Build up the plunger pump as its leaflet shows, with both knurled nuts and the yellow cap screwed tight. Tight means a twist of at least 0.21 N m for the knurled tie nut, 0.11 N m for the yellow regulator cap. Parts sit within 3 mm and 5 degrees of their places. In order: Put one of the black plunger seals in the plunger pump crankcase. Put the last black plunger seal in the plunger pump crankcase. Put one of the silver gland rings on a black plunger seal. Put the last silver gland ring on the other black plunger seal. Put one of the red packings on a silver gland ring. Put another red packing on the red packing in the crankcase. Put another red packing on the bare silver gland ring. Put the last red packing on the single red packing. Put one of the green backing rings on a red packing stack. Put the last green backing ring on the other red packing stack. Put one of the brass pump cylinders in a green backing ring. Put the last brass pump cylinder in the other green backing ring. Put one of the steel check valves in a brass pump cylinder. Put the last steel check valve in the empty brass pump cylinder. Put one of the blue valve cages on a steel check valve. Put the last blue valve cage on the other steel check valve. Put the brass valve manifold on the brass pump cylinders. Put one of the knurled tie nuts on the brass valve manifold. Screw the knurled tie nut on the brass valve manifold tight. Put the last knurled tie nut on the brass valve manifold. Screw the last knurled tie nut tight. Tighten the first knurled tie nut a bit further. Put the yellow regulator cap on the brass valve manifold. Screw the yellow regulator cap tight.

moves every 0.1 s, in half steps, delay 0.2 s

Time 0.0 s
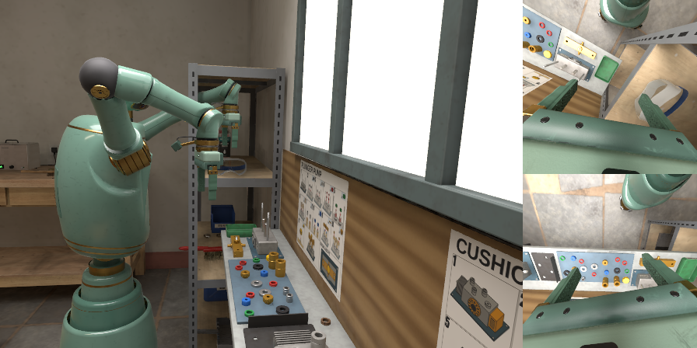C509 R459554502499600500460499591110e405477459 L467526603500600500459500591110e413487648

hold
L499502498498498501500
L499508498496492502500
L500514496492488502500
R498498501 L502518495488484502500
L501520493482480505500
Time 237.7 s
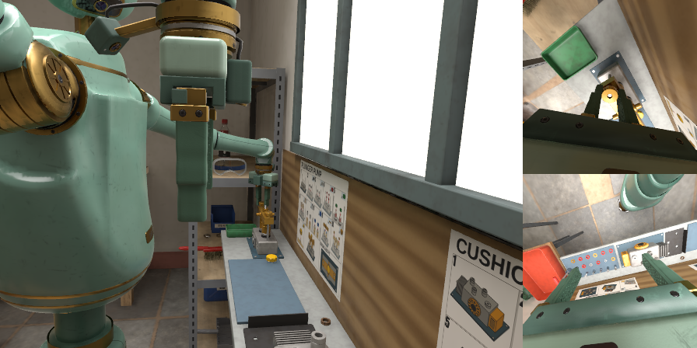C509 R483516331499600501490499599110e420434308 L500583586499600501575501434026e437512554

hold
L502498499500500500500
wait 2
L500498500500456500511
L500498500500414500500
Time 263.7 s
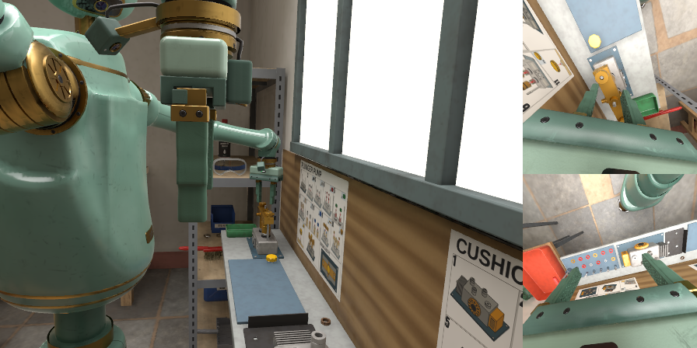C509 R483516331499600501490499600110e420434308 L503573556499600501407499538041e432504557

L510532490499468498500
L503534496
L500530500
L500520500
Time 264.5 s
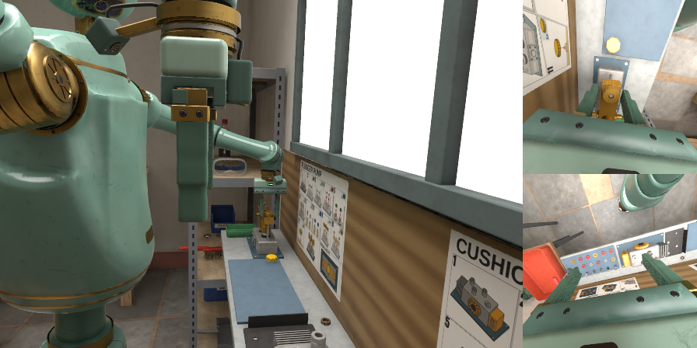C509 R484516331499600501490499600110e420434308 L506583552499600501400499494041e437507555

hold
L500500500500500500460
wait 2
L502498499
L502498499500524500500
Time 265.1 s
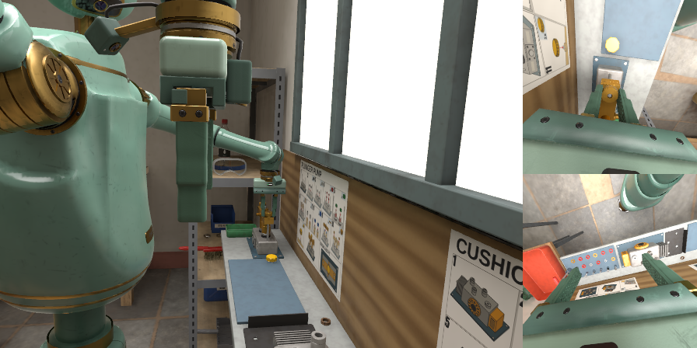C509 R483516331499600501490499599110e420434308 L505583552499600501400499494026e437507555

L502498499500568500500
L502498499500598500500
L502498499500608500500
L502498499501610502500
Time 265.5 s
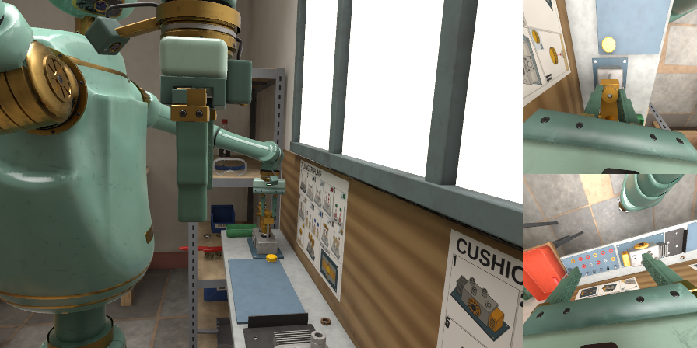C509 R483516331499600501490499600110e420434308 L505583552499600501402499517026e437507555

L502498499501610502500
L502498499501610502500
L502498499502610499500
L502498499502610499500
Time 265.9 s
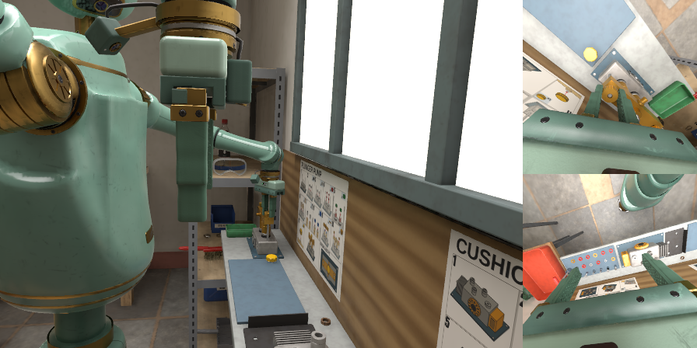C509 R483516331499600501490499600110e420434308 L505583552499600501444499583026e437509555

L502498499501610502500e504498498
L502498499501610502500
L503498501502610499500
L503498501502610499500
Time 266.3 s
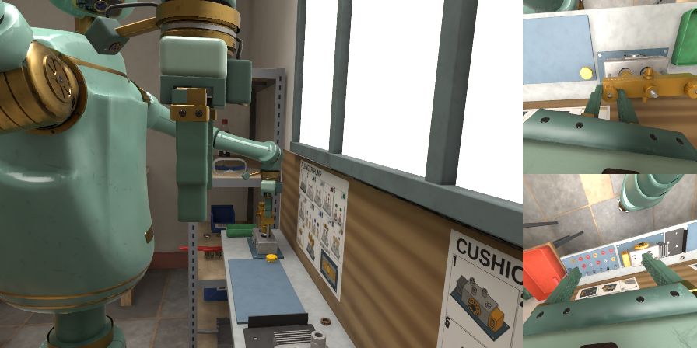C509 R483516331499600500490499600110e420434308 L506583552499600501533500595026e437509555

L503498501500610500500
L503498501500610500500
L501498502502612499500
L501498502502612499500
